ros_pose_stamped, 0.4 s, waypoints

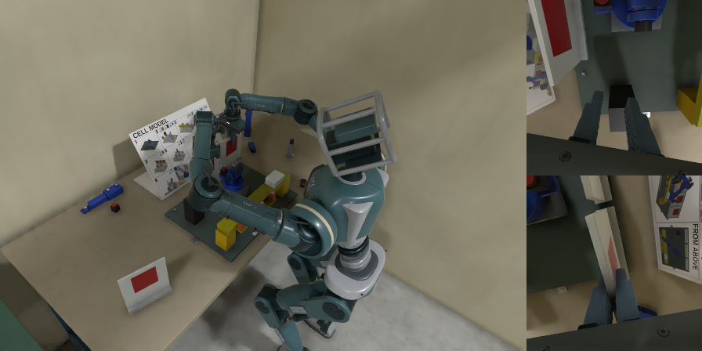R 586 -75 178, 0 0 -100, 100 0 0, 6. L 510 160 215, 0 0 -100, -96 28 0, 26. Base. Camera -174 847 1029, 40 -64 -65, -80 -59 9
right_pose: {position: {x: 0.5863, y: -0.0754, z: 0.1778}, orientation: {x: 0.706, y: 0.708, z: 0.001, w: 0.001}}
right_gripper: {position: 0.0058}
left_pose: {position: {x: 0.5101, y: 0.1596, z: 0.2154}, orientation: {x: -0.601, y: 0.799, z: -0.001, w: 0.001}}
left_gripper: {position: 0.0258}
base: {forward: 0.0000, left: 0.0000, turn_left: 0.000}

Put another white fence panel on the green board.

right_pose: {position: {x: 0.5864, y: -0.0753, z: 0.1694}, orientation: {x: 0.706, y: 0.708, z: 0.001, w: 0.001}}
right_gripper: {position: 0.0057}
left_pose: {position: {x: 0.5095, y: 0.1605, z: 0.2152}, orientation: {x: -0.601, y: 0.799, z: -0.001, w: 0.001}}
base: {forward: 0.0000, left: 0.0002, turn_left: 0.000}
